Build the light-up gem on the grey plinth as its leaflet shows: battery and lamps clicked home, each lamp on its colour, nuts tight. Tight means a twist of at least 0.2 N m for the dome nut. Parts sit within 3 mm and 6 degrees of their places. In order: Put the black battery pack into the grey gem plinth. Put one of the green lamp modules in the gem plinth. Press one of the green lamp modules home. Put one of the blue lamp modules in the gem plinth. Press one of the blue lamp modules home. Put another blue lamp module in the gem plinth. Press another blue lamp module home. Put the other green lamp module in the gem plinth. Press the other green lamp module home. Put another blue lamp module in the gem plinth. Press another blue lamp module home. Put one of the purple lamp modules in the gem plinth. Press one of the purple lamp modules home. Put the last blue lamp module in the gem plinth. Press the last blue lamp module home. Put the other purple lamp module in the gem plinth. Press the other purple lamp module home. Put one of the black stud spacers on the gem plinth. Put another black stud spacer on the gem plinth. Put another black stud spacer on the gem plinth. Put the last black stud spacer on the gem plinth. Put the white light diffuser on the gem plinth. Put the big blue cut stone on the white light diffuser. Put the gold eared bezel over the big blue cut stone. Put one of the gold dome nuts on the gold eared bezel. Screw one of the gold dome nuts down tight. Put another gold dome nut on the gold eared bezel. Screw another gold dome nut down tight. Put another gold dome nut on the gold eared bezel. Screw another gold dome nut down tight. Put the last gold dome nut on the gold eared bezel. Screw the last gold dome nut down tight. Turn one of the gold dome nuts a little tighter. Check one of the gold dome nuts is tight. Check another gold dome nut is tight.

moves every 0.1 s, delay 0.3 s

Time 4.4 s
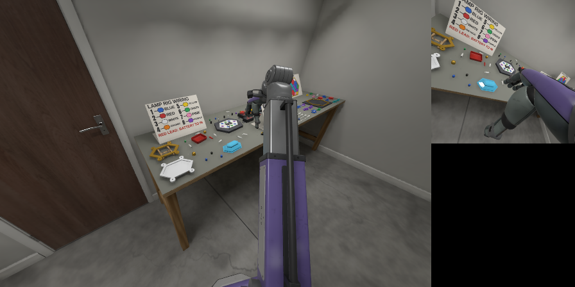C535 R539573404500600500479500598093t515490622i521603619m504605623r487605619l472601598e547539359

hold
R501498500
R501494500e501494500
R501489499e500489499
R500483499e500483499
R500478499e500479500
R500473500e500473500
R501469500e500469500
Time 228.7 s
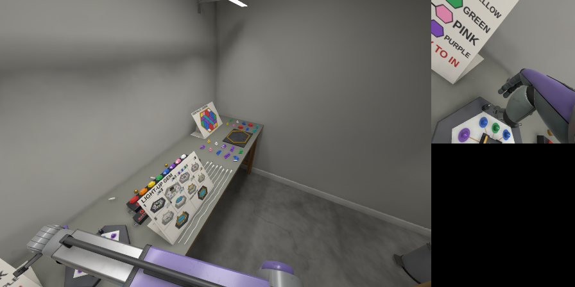C535 R337680312500600501412500547028t515526622i523569623m506569623r491531577l482531568e388629297

Rt500447488i498551480m499551487r496563537l491537534
Rt500454481i497538480m498546483r497584522l487576521
Rt498473483m498532482r498575498l487581497
Rt500489490i499509491r501542487l493556479
Rt501496496m500507495l499524480
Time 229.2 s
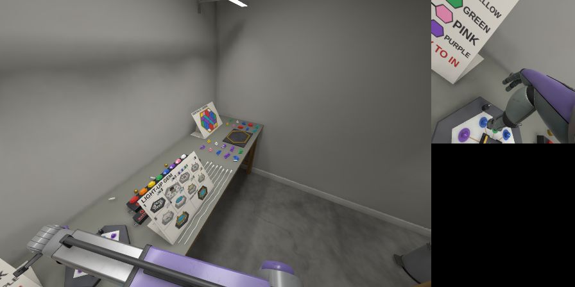C535 R337680312500600501412500547093t515491623i524609616m506600621r488552605l480539585e388629297

Rt501498498i500503497r501510493l501509490
R501497500t500503501i500495505m500496504r500500502l503498503
R501492500t500507504i500490509m500492507r500498503l502496505
R501488500t500508507i500494505m500494505
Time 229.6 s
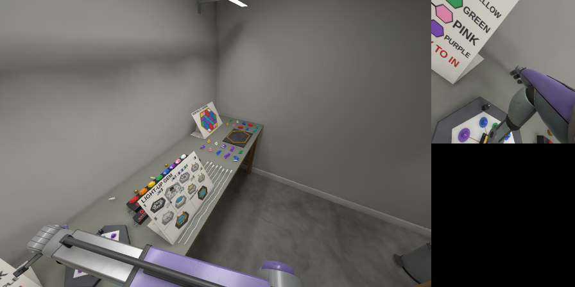C535 R337680312500600501412500547093t514464606i521629600m504631603r487626604l467620582e388629297

R501486500t500506504i500495504m500495505r500494505l501497504
R501489500t500503504i500499501m500498502
Rt500503501i500497502m500498501
Rt500500501i500499500m500498501
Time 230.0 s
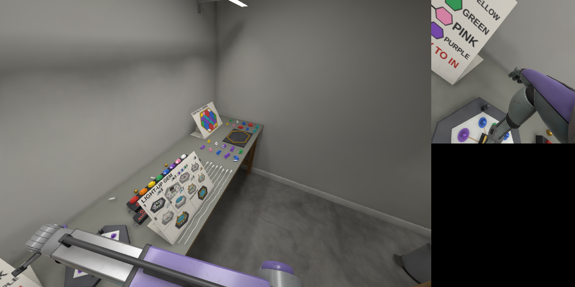C535 R337678312500600501412500547093t515469609i521623606m504626609r488627605l470619584e388627297

R501499500t500501501
Rt500504502i500499501m500498501
Rt500508504i500497502m500498501
Rt500509504i500496502m500498501 B494502508
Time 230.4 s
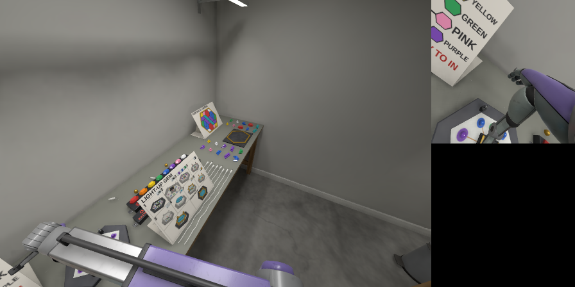C535 R337675312500600501412500547093t515473613i521620607m504623611r488622609l471616586e388625297

Rt500496499i500501500m500500501 B482504521
R501498497t500496498i500502499m500501500 B469507536
Rt500499500i500500501m500499500 B458509550
Rt500497499i500501500m500501500 B448511562
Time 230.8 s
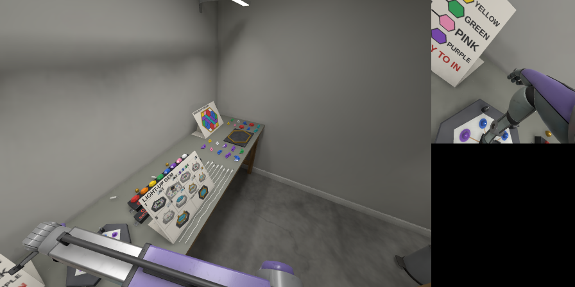C535 R337675312500600500412500547093t515480617i521617609m504620612r488622609l471616586e389625298

Rm500501500 B442512569
Rt500496498m500501500 B438513574
Rt500498499 B437513576
B440512572
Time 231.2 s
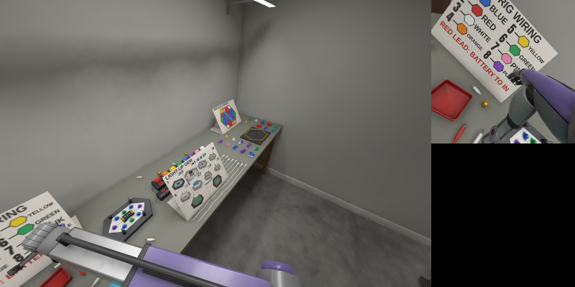C535 R337675312500600500412500547093t515476616i521619609m504621612r488622609l471616586e390624303

B445511566
B453510557
B464509544
B476506529
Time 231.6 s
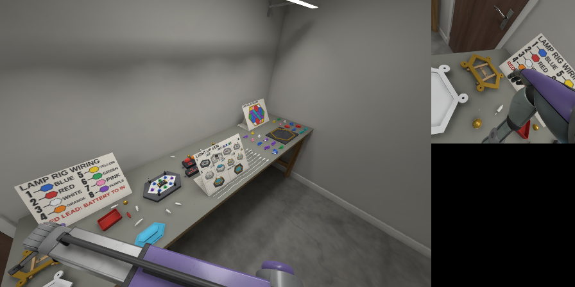C535 R337675313500600501412500547093t515473614i521620609m504622612r488622609l471616586e390624304

B488503514
hold
hold
hold
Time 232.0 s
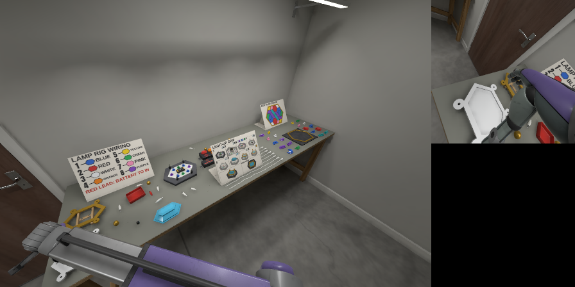C535 R337675313500600501412500547093t515473614i521620609m504622612r488622609l471616586e389624299

hold
hold
hold
R501503502500503500500
R500507503500507500500
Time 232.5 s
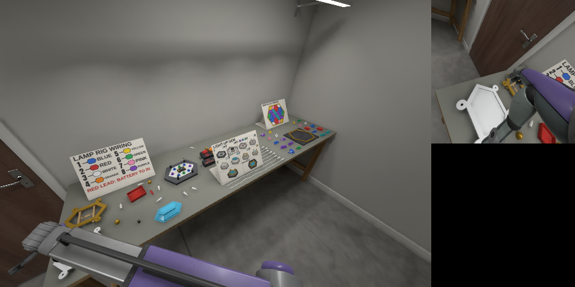C535 R337675312500600501412500547093t515473614i521620609m504622612r488622609l471616586e388625297

R499514506500513500500
R499520508500517500500
R499524509500520500500
R499526509500521500500
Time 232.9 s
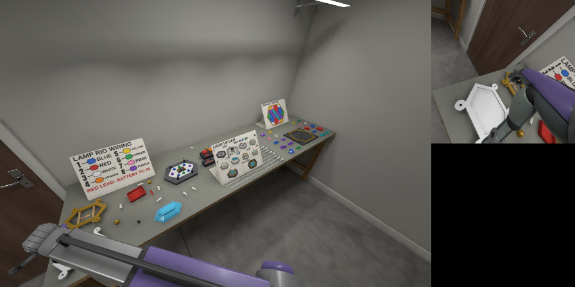C535 R337677313500600500415500552093t515473614i521620609m504622612r488622609l471616586e388626296

R499527510500521500500
R499528510500520500500
R499526507500515500500
R500522503500509500500
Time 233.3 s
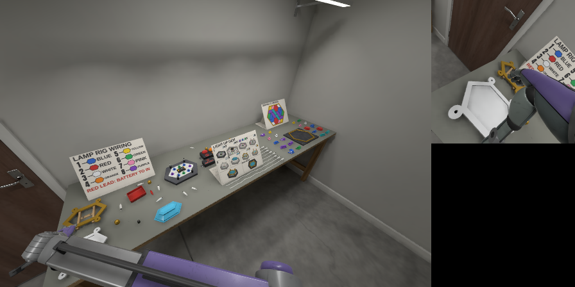C535 R336687317500600500431500573093t515473614i521620609m504622612r488622609l471616586e383633294

R501513501
R501505500
hold
R501499500
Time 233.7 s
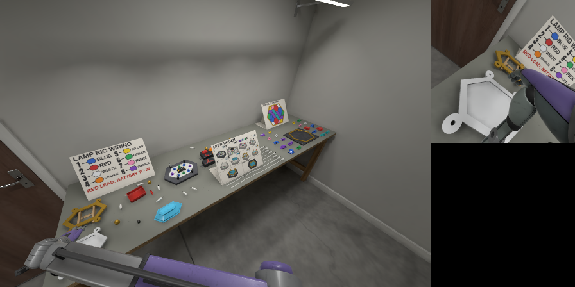C535 R336697319500600499446501584093t515473614i521620609m504622612r488622609l471616586e379642293

hold
hold
hold
R500499499
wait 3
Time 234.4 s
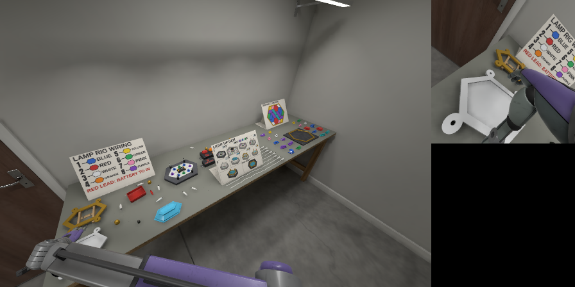C535 R336697319500600500446501584093t515473614i521620609m504622612r488622609l471616586e379644293

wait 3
R501505500501501501500
R501512500
R501521500
R500524500
R500521500
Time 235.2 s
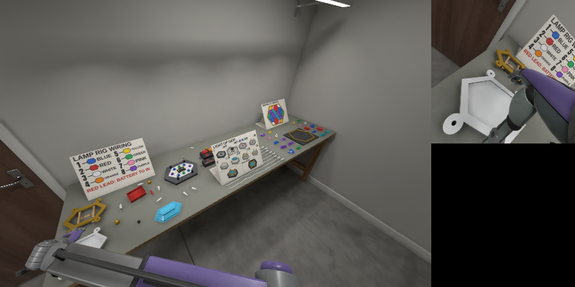C535 R335698319500600500446500584093t515473614i521620609m504622612r488622609l471616586e378644293

R501515500
hold
hold
R501499500t501501500
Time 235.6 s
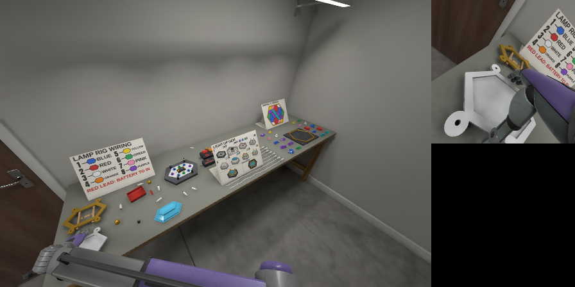C535 R335707319500600501446499584093t515473614i521620609m504622612r488622609l471616586e378652293

hold
hold
Rt500501501i500495503m500496503r500496503l501496503
Rt500501501i500494504m500492505r500492505l501493506
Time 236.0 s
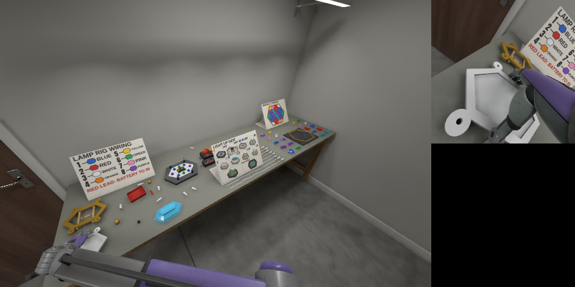C535 R335708319500600501446499584093t515472613i521620608m504622612r488622609l471616586e378654293

Ri500499501m500490507r500490507l501491508
Rt500504502i500499500m500500499r500499500l500497503
Rt500510505i500497501m500502498r500499501l500499501
R501501500t499511505r500497501
R502497501t499510505i500495503m500498501r500498501l500499501
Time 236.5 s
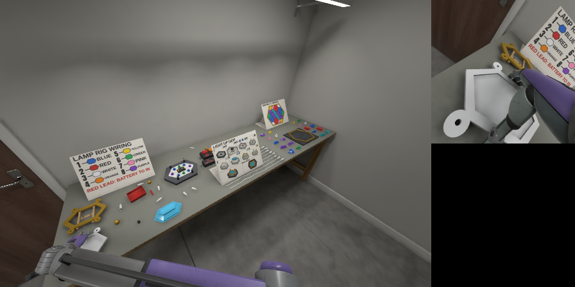C535 R335708319500600501446499584093t515470613i521618610m504616617r488617612l472610592e378653293

R503492504i500494503m500497501r500496502
R508486513t499509504i500492504m500496502
R517482526t499511504
R526482538t500512504i500492503m500497501
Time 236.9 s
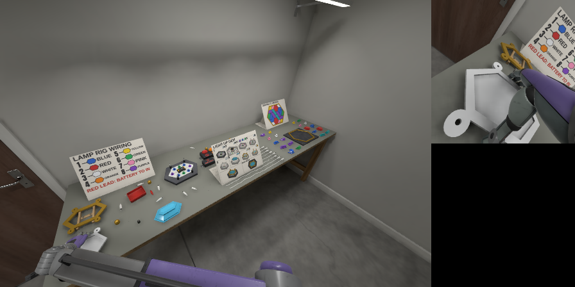C535 R335708319500600501446499584093t515476616i521618610m504618615r488618612l472609593e378653293

R531485546t499513505i500492504
R532487549m500497501
R533488550500499500500
R533488550
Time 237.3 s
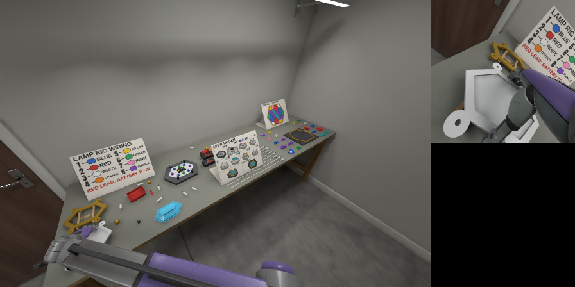C535 R341703328500600500446499584093t515477616i521616611m504616616r487617612l472608594e384649300

R534489549t500511504m500496501r501496502
R534489549
R534490549
R535491550501499500500
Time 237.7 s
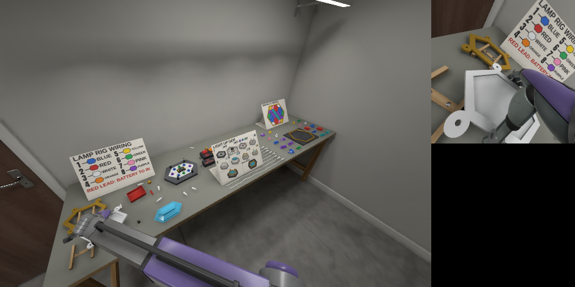C535 R353699346499600500445500584093t514477616i521616611m504616616r487618612l472608594e395645316

R535492549
R535491549
R535491549t498510503i499491503
R536492548500500500500
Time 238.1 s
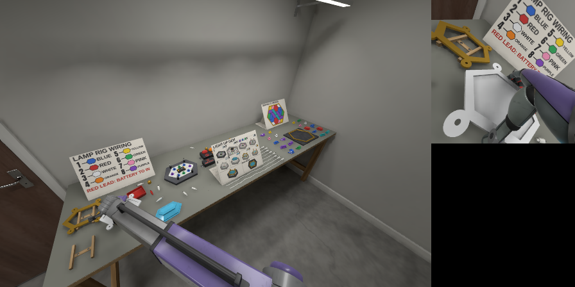C535 R366695365499600500445500583093t516477616i521616611m504616616r488617613l472608594e407642332

R537492548
R537493548
R537493548501499500500
R537494548t497508504i500490505m500495502
